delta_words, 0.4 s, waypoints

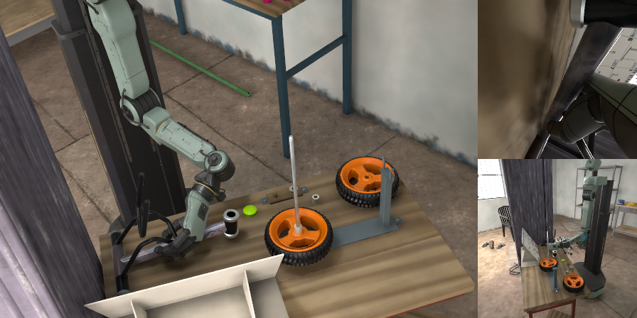R -347 1219 1071, -89 41 -21, 27 8 -96, 17, tips 22 40 148, 28 79 150, 5 72 148, -16 89 145. Base. Camera 1959, -8 66 75, 99 12 0

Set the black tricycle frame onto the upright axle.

R right 1 up 46 tipaway 0 close 15t501523491i499484495m500497499r500496500 B500500500
